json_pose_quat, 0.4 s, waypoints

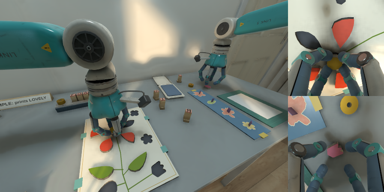R 571 -413 41, 1 0 -100, 59 -81 1, 42, tips 0 -28 124, 28 0 123, 0 28 123, -28 0 123. L 370 33 21, 0 0 -100, -91 -42 0, 17, tips 0 13 123, 16 0 123, 0 -17 123, -15 0 123. Base. Head -10 33. Camera 164 -16 259, 82 -15 -55, -18 -98 0
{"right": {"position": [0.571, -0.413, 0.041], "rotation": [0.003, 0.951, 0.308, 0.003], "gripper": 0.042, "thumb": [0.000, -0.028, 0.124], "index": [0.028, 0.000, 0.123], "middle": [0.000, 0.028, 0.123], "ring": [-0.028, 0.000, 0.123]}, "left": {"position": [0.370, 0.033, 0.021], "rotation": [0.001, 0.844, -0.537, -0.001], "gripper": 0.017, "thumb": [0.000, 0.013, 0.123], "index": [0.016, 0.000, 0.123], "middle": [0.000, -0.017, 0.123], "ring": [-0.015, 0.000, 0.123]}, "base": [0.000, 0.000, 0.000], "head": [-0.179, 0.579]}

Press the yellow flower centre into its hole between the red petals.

{"right": {"index": [0.027, 0.000, 0.123], "middle": [0.000, 0.028, 0.124], "ring": [-0.028, 0.000, 0.124]}, "left": {"position": [0.371, 0.033, 0.017], "gripper": 0.003, "thumb": [0.000, 0.003, 0.118], "index": [0.002, -0.002, 0.116], "middle": [0.000, -0.002, 0.116], "ring": [0.000, -0.002, 0.115]}}
